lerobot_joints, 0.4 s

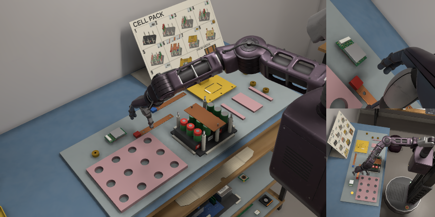R joints 93 -7 -110 68 64 -55 72, 568 169 943, 0 -1 -100, 96 29 0, 68, tips 13 -2 105, 20 79 106, 5 80 106, -8 34 55, -18 33 50. Torso joints 677. Base. Camera -198 542 1708, 66 -39 -65, -54 -84 -4
{"j1.pos": 93.4, "j2.pos": -6.6, "j3.pos": -110.3, "j4.pos": 67.9, "j5.pos": 64.2, "j6.pos": -55.3, "j7.pos": 72.0, "grip.pos": 85, "thumb_x.pos": 12.7, "thumb_y.pos": -1.5, "thumb_z.pos": 104.7, "index_x.pos": 20.1, "index_y.pos": 79.1, "index_z.pos": 105.6, "middle_x.pos": 5.3, "middle_y.pos": 79.9, "middle_z.pos": 105.5, "ring_x.pos": -8.0, "ring_y.pos": 33.9, "ring_z.pos": 55.1, "little_x.pos": -17.6, "little_y.pos": 32.6, "little_z.pos": 49.8, "t1.pos": 676.5, "forward.pos": 0.0, "left.pos": 0.0, "turn_left.pos": 0.0}

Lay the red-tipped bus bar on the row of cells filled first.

{"j1.pos": 83.0, "j2.pos": -14.5, "j3.pos": -103.6, "j4.pos": 52.3, "j5.pos": 54.9, "j6.pos": -62.0, "j7.pos": 74.3, "grip.pos": 85, "thumb_x.pos": 12.8, "thumb_y.pos": -1.9, "thumb_z.pos": 104.7, "index_x.pos": 20.1, "index_y.pos": 79.1, "index_z.pos": 105.6, "middle_x.pos": 5.2, "middle_y.pos": 80.2, "middle_z.pos": 105.5, "ring_x.pos": -8.0, "ring_y.pos": 33.9, "ring_z.pos": 55.1, "little_x.pos": -17.5, "little_y.pos": 32.6, "little_z.pos": 49.9, "t1.pos": 676.5, "forward.pos": -0.1, "left.pos": 0.1, "turn_left.pos": 0.0}
